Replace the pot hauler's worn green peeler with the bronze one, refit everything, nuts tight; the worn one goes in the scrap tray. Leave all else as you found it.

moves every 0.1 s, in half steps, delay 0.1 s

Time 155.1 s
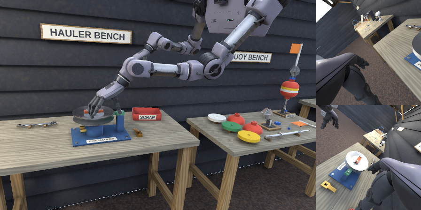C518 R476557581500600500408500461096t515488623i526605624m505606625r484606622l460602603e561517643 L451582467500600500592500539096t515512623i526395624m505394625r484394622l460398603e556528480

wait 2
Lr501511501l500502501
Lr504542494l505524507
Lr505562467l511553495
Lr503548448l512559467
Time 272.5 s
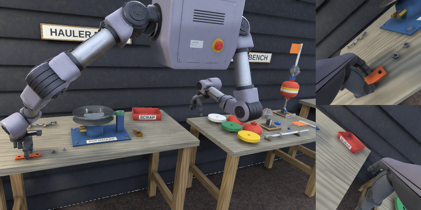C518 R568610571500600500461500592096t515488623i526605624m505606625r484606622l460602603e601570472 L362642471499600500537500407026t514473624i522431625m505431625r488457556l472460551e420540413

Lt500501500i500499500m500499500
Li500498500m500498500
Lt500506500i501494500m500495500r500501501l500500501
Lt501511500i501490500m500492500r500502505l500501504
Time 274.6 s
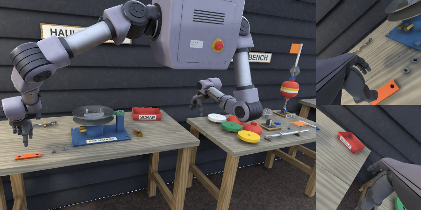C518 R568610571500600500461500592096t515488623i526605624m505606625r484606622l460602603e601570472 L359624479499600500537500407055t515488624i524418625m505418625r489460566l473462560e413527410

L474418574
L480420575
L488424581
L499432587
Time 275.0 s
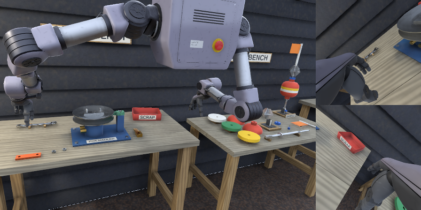C518 R568610571500600500461500592096t515488623i526605624m505606625r484606622l460602603e601570472 L354607495499600500536500407056t515489624i524418625m505418625r489460566l473462560e405517416

L516444592
L532452598
L547466598
L558480593
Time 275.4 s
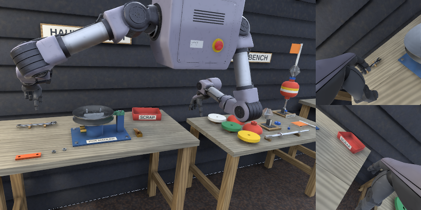C518 R568610571500600500461500592096t515488623i526605624m505606625r484606622l460602603e601570472 L357597511500600500536500407056t515489624i524418625m505418625r489460566l473462560e406526421

L568492587
L576498584
L582500575
L590500566
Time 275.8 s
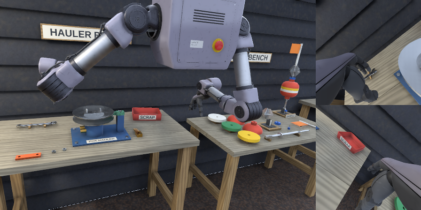C518 R568610571500600500461500592096t515488623i526605624m505606625r484606622l460602603e601570472 L372594532500600500536500407056t515489624i524418625m505418625r489460566l473462560e416548435

L599500550
L605502534
L611502514
L611502495499502498500
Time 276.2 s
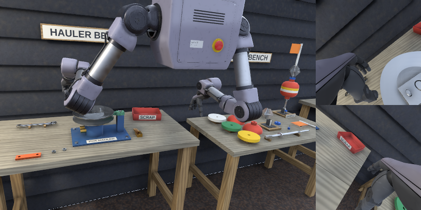C518 R568610571500600500461500592096t515488623i526605624m505606625r484606622l460602603e601570472 L393594542499600500536501407056t515489624i524418625m505418625r489460566l473462560e432564446

L608502483
L603506479
L581518481
L546536490
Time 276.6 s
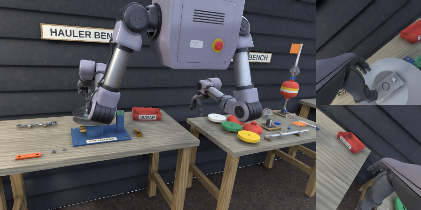C518 R568610571500600500461500592096t515488623i526605624m505606625r484606622l460602603e601570472 L415594538500600500536500407056t515489624i524418625m505418625r489460566l473462560e452573446

L516538495
L502522499
hold
hold
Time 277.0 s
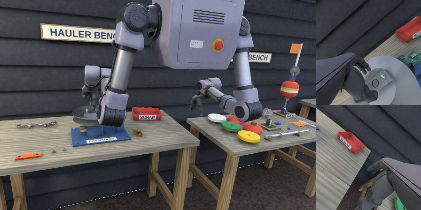C518 R568610571500600500461500592096t515488623i526605624m505606625r484606622l460602603e601570472 L419600537500600500536500407056t515489624i524418625m505418625r489460566l473462560e462575445

hold
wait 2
L498518501
L498538501
L500546500500498500500
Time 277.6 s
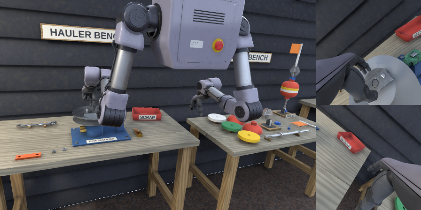C518 R568610571500600500461500592096t515488623i526605624m505606625r484606622l460602603e601570472 L418602537500600500535500407056t515489624i524418625m505418625r489460566l473462560e462575445

L502540499
L501522502
L501508502
hold
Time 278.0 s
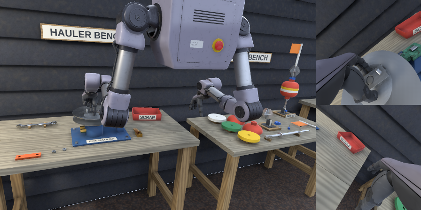C518 R568610571500600500461500592096t515488623i526605624m505606625r484606622l460602603e601570472 L419609537500600500536500407056t515489624i524418625m505418625r489460566l473462560e464575445

hold
Lt500498500i500502500m500502500
Lt500494500i500505500m500505500
L500500500
Lt500495500i500505500m500505500
Lt500496500i500505500m500505500
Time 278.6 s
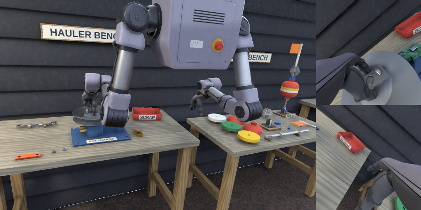C518 R568610571500600500461500592096t515488623i526605624m505606625r484606622l460602603e601570472 L419609537500600500536500407048t515485624i523422625m505422625r489460566l473462560e465575445

Lt500496500i500505500m500505500
Lt500501500i500505500m500505500
Lt500499500i500501500m500501500
Lt501485498i500506499m500506498r500500498l500500498
Lt502470492i499513497m500512496r500500497
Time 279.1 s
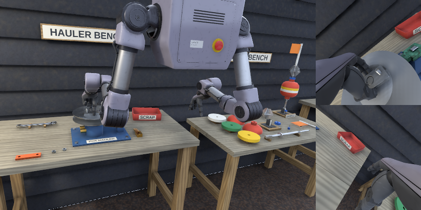C518 R568610571500600500461500592096t515488623i526605624m505606625r484606622l460602603e601570472 L418609538500600500536500407042t515484624i523427626m505427626r489460566l473462560e464575445

Lt503461487i499518495m500517494r500500497l500500497
Lt503463487r500500497
Lt504462487i498520495m500519493r500500497l500500498
Lr500500497l500500498
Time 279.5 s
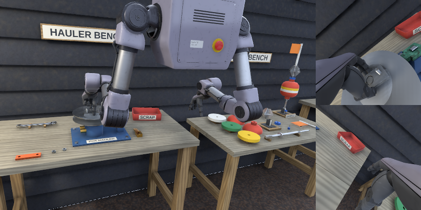C518 R568610571500600500461500592096t515488623i526605624m505606625r484606622l460602603e601570472 L419609537500600500536500407038t515480624i523427625m505427625r489460562l473462557e464575445

Lr500500497l500500498
hold
Lr500499497l500499498
hold
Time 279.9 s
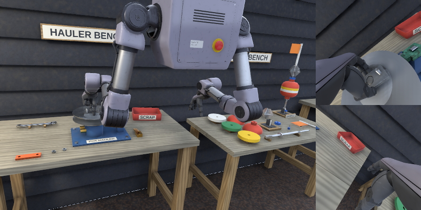C518 R568610571500600500461500592096t515488623i526605624m505606625r484606622l460602603e601570472 L419609537500600500536500407037t515480624i523427625m505428625r489460559l473462554e464575445

L500496500
L500494500r500499499l500499498
L498492501
L497488502
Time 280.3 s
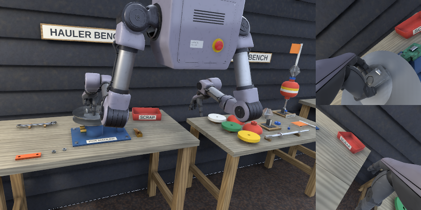C518 R568610571500600500461500592096t515488623i526605624m505606625r484606622l460602603e601570472 L419609537500600500536500407038t515480624i523427625m505428625r488459557l473461553e464575445

L497486502
L498486504
L498486504
hold
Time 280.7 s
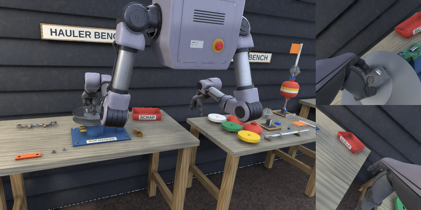C518 R568610571500600500461500592096t515488623i526605624m505606625r484606622l460602603e601571472 L419608537500600500536500407038t515480624i523427626m505427625r488458556l472461551e464575445

hold
hold
L497488502
L498486501
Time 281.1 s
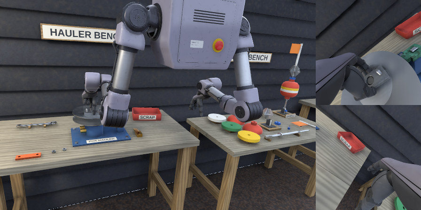C518 R568610571500600500461500592096t515488623i526605624m505606625r484606622l460602603e601570472 L419608537500600500536500407038t515480624i523427626m505427625r488458556l472461551e464575445

L498484501
L498484501
L498474501
L498472501
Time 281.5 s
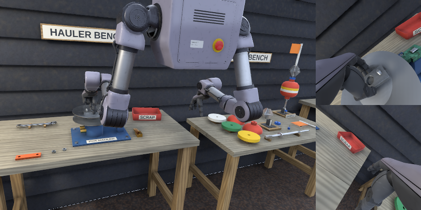C518 R568610571500600500461500592096t515488623i526605624m505606625r484606622l460602603e601570472 L419607537500600500536500407038t515480624i523427626m505427625r488458556l472461551e464575445

L498476501
L500480500
L500478500
L498476501
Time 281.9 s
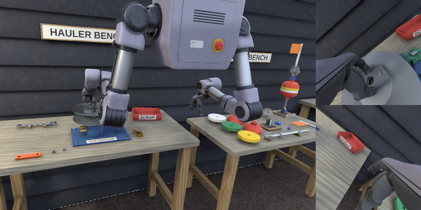C518 R568610571500600500461500592096t515488623i526605624m505606625r484606622l460602603e601570472 L419603537500600500536500407038t515480624i523427626m505427625r488458556l472461551e463575445

L497476499
L497476499
L498474501
L498472501
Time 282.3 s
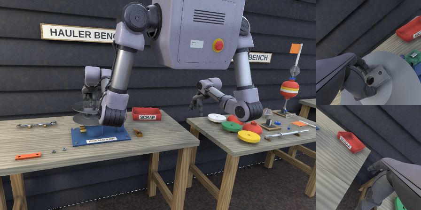C518 R568610571500600500461500592096t515488623i526605624m505606625r484606622l460602603e601570472 L419600537500600500536500407038t515480624i523427626m505427625r488458556l472461551e462575446

L498470501
L498470501
L498472501
L498476501
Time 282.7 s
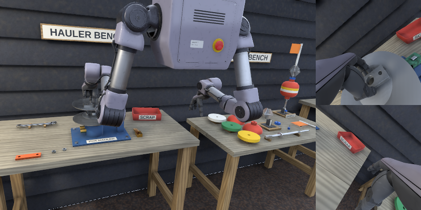C518 R568610571500600500461500592096t515488623i526605624m505606625r484606622l460602603e601570472 L419596537500600500536500407038t515480624i523427626m505427625r488458556l472461551e461575446

L498480501
L497482502
L498484501
hold
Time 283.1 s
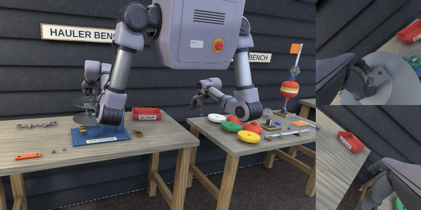C518 R568610571500600500461500592096t515488623i526605624m505606625r484606622l460602603e601570472 L419594537500600500536500407038t515480624i523427626m505427625r488458556l472461551e460575447

hold
hold
L497490502
hold
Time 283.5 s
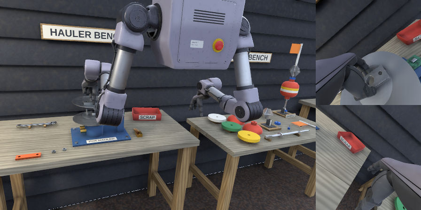C518 R568610571500600500461500592096t515488623i526605624m505606625r484606622l460602603e601570472 L419593537500600500536500407038t515480624i523427626m505427625r488458556l472461551e459575447

hold
hold
hold
hold
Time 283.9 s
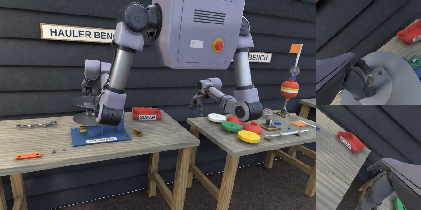C518 R568610571500600500461500592096t515488623i526605624m505606625r484606622l460602603e601570472 L419593537500600500536500407038t515480624i523427626m505427625r488458556l472461551e459575447

hold
L497492502
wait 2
Lt505462487i498521494r500499500l500499500
hold
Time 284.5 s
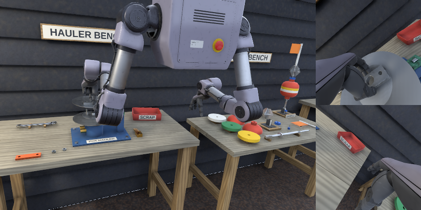C518 R568610571500600500461500592096t515488623i526605624m505606625r484606622l460602603e601570472 L418593537500600500536500407038t515480624i523427626m505427625r488458556l472461551e459575447

L484490498
L457490489
L435490480
L425490477502500499500
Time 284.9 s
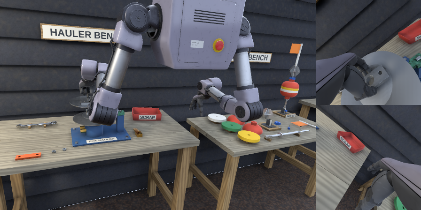C518 R568610571500600500461500592096t515488623i526605624m505606625r484606622l460602603e601570472 L413593536500600500536500407038t516480625i523427626m505428625r488457556l472460551e454573444

L424490478
L425492477
L425490480
L427490478
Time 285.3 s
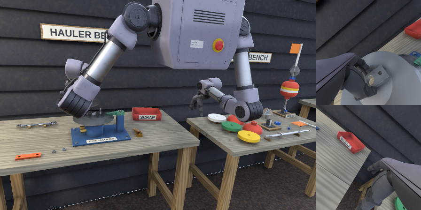C518 R568610571500600500461500592096t515488623i526605624m505606625r484606622l460602603e602570472 L398593531501600500536500407038t516480625i523427626m505428625r488457556l472460551e433561433

L424492478
L425494477500500500500
L424496478
L425498480502500499500
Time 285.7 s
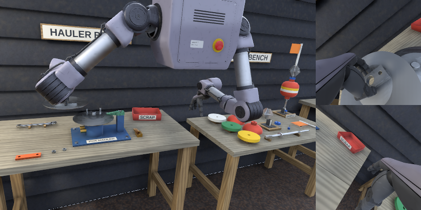C518 R568610571500600500461500592096t515488623i526605624m505606625r484606622l460602603e601570472 L384594526501600500536500407038t516480625i523427626m505428625r488457556l472460551e419548426

L425502480
L427508478
L429514479500500500500
L430520481
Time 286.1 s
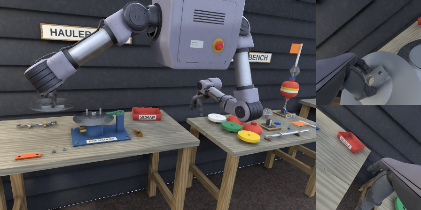C518 R568610571500600500461500592096t515488623i526605624m505606625r484606622l460602603e601570472 L369596522502600501536500407038t516480625i523427626m505428625r488457556l472460551e412539425

L436530482
L445540485500500500500
L460552490
L472560494
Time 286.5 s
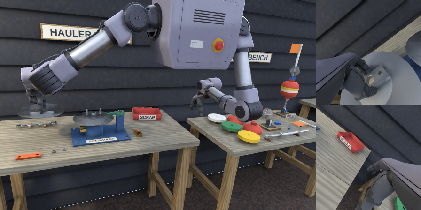C518 R568610571500600500461500592096t515488623i526605624m505606625r484606622l460602603e601570472 L357605518503600501536500407038t515480625i523427626m505428625r488457556l472460551e412542430

L487564499500500500500
L493566500
L497566502
L497564502
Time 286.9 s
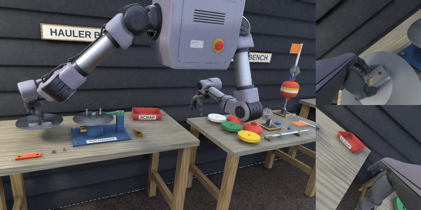C518 R568610571500600500461500592096t515488623i526605624m505606625r484606622l460602603e601570472 L355621517504600501536500407038t515480625i523427626m505428625r488457556l472460551e417550439

L497562502
L496562500500500500500
L497554502
L497534502
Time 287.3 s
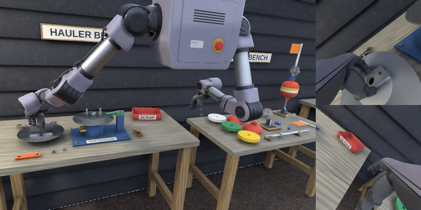C518 R568610571500600500461500592096t515488623i526605624m505606625r484606622l460602603e601570472 L355636517504600501536500407038t515480625i523427626m505428625r488457556l472460551e421555450

L496518500t503462486i498520494
L494510499
L494502502
L498500501500500500500
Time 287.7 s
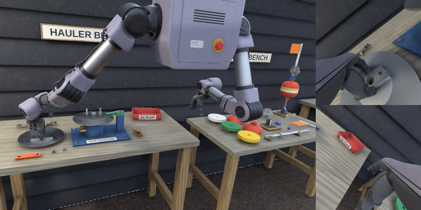C518 R568610571500600500461500592096t515488623i526605624m505606625r484606622l460602603e601570472 L355641517503600502536500407037t515480625i523427625m505428625r488457556l472460551e421556456

L500500500
hold
hold
L500492500
hold
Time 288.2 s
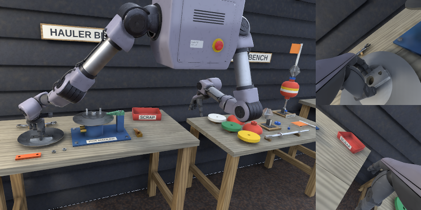C518 R568610571500600500461500592096t515488623i526605624m505606625r484606622l460602603e601570472 L354641518503600502536500407037t515480624i523427625m505428625r488457556l472460551e421556456

L498494501
hold
L498492501
Lt506462486
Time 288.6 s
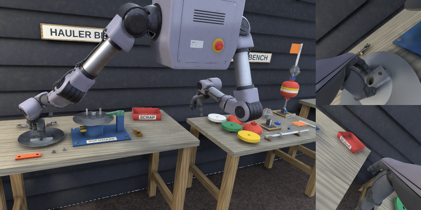C518 R568610571500600500461500592096t515488623i526605624m505606625r484606622l460602603e601570472 L355641517504600501536500407037t514480624i523427625m505427625r488457556l472460551e421556456

hold
hold
hold
L496500500t502480495i499510498m500510497
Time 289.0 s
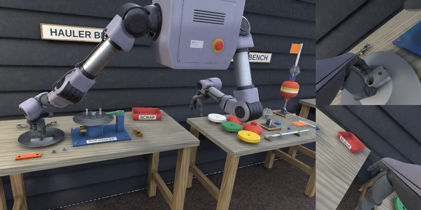C518 R568610571500600500461500592096t515488623i526605624m505606625r484606622l460602603e601570472 L355641517504600501536500407037t515480625i523427625m505428625r488457556l472460551e421556455

Lt499500500i500501500m500501500
Lt499500500i500499500m500499500
Lt500499500i500499500
Lt500499500i500499500m500499500
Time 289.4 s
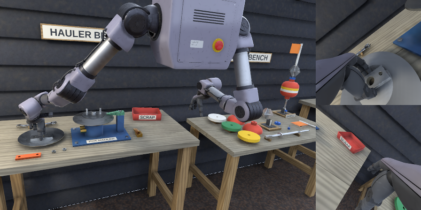C518 R568610571500600500461500592096t515488623i526605624m505606625r484606622l460602603e601570472 L354641518503600502536500407042t514484625i523426626m505427626r488457556l472460551e421556456

Li500499500m500498500
Lt500503500i500495500m500495500
Lt500507499i501492500m500492500r500502505l500502504
Lt500507500i501492500m500492500r500501505l501503505
Lt500504500i500496500m500496500r500501505l501502506
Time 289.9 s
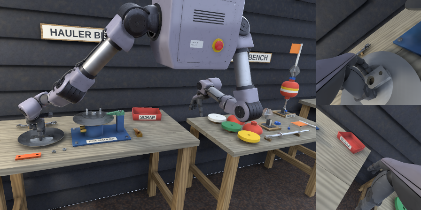C518 R568610571500600500461500592096t515488623i526605624m505606625r484606622l460602603e601570472 L354641517503600502536500407050t515486625i523421626m505421626r488458557l472460552e421556456

Lt501500500m500499500r500501505l500501504
Lr500501505l500500503
Lt500499500
hold
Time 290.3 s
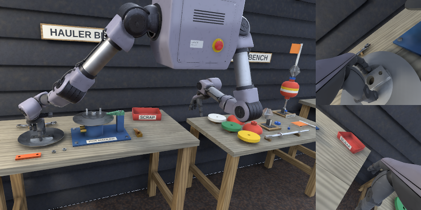C518 R568610571500600500461500592096t515488623i526605624m505606625r484606622l460602603e601570472 L354641517503600502536500407057t515490624i524417626m505417626r489460565l473463559e421556456

hold
hold
hold
L502500499
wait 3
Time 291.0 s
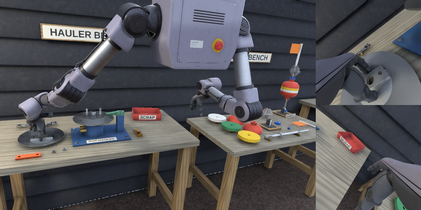C518 R568610571500600500461500592096t515488623i526605624m505606625r484606622l460602603e601570472 L355641517504600502536500407057t515489624i524417626m505417626r489460566l473463559e421556455

L500488500t500497500i500503500m500504500
L500474500t500495500i500504500m500505500
L497448499i500502500m500502500
L497426499t501485498i499507499m500507498r500500498l500500498
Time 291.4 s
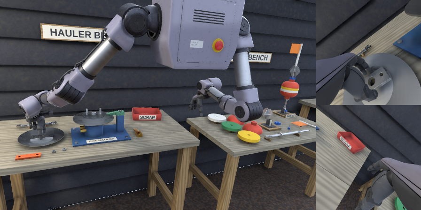C518 R568610571500600500461500592096t515488623i526605624m505606625r484606622l460602603e601570472 L355637517503600501536500407050t515486625i523420626m505421626r489460566l473463559e421556453

L499404498t501500500i500501500m500501500r500501500l500500501
L501392497t500503500r500500501l500500501
L500384500i500498500r500500501
L498384501m500499500
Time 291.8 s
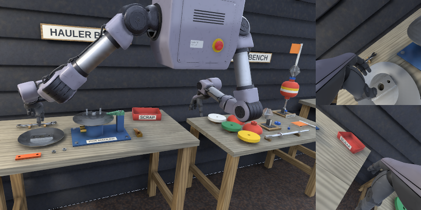C518 R568610571500600500461500592096t515488623i526605624m505606625r484606622l460602603e601570472 L355617517503600501536500407046t515483624i523422626m505423626r489460566l473463560e418551440

L500386500
L502392499
L500412500
L501432502
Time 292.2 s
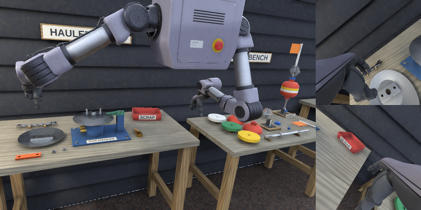C518 R568610571500600500461500592096t515488623i526605624m505606625r484606622l460602603e601570472 L355594517503600501536500407047t515484624i523422625m505422625r489460566l473462560e408535428

L501464502
hold
hold
hold
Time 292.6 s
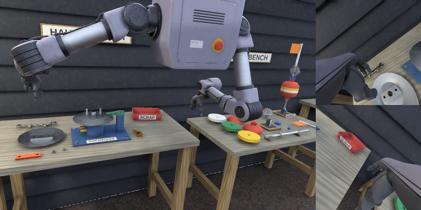C518 R568610571500600500461500592096t515488623i526605624m505606625r484606622l460602603e601570472 L355588517503600501536500407047t515484624i523422625m505422625r489460566l473462560e404525425

hold
L499500498
L499500498
hold
hold
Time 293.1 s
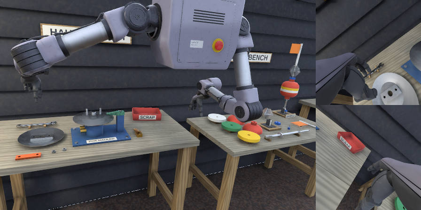C518 R568610571500600500461500592096t515488623i526605624m505606625r484606622l460602603e601570472 L354588517504600502536500407047t515484624i523422625m505422625r489460566l473462560e404525425

hold
B500498500
B501491502
L500500500 B503481504
B505470506
B507460507
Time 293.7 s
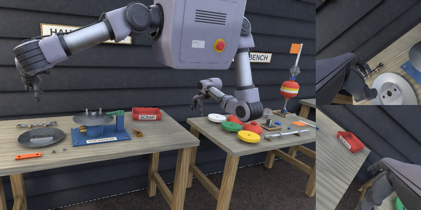C518 R570610572500600500461500592096t515488623i526605624m505606625r484606622l460602603e604570474 L357588517503600501536500407047t515484624i523422625m505422625r489460566l473462560e407525426

B508451509
B510443510
B510438511
B511433513
